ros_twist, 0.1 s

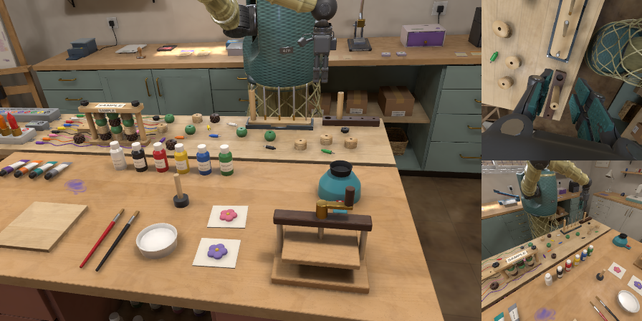R 552 99 1036, 0 -1 -100, -99 16 0, 40. Base. Camera 1854 -112 1467, -86 -7 -51, -4 100 -7

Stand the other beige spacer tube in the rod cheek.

twist: {linear: {x: 0.012, y: 0.173, z: -0.056}, angular: {x: 0.00, y: 0.00, z: 0.00}}
gripper: {position: 0.040}
cmd_vel: {linear: {x: 0.000, y: 0.000}, angular: {z: 0.00}}
